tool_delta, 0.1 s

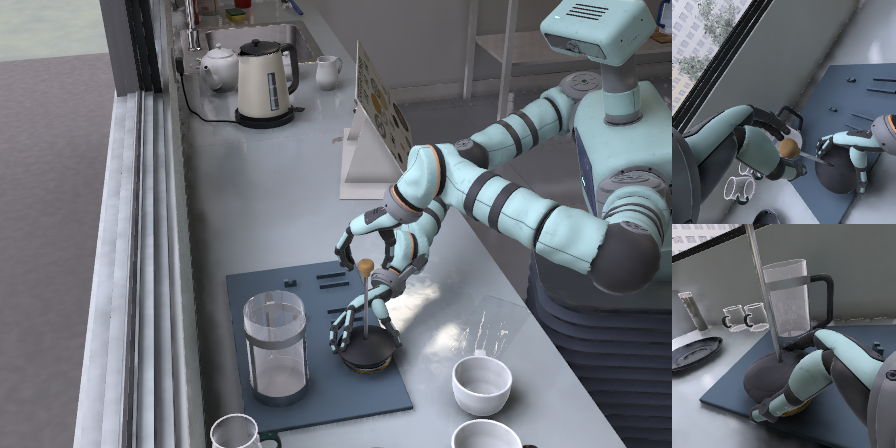R 39 846 981, 9 55 -83, -98 -8 -16, 81, tips 14 -12 102, 19 86 105, 3 96 103. L 38 676 984, 0 100 0, 100 0 -9, 44, tips 13 -11 105, 20 -67 105, 5 -68 105. Base. Camera 889, -1 52 85, 100 2 0

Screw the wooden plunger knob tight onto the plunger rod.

R498500502500500500494t498507502i498493502m501491501 L500499500500500458501t500501500i500500500m500500500 B500500500
